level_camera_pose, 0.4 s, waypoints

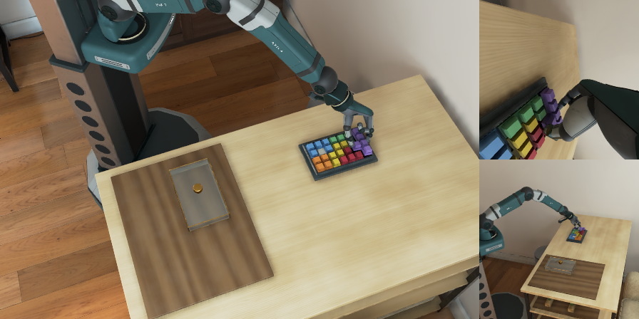R 323 1328 858, 11 79 -60, 91 16 37, 24, tips 16 19 124, 15 72 126, 7 44 68. Base. Camera 1372, -2 86 51, 100 2 0
R581832464511579440591516537024t500500500i500500500m500500500 B500500500

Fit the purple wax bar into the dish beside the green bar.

R581834464511579440592516537009t500504499i501496499 B501500500
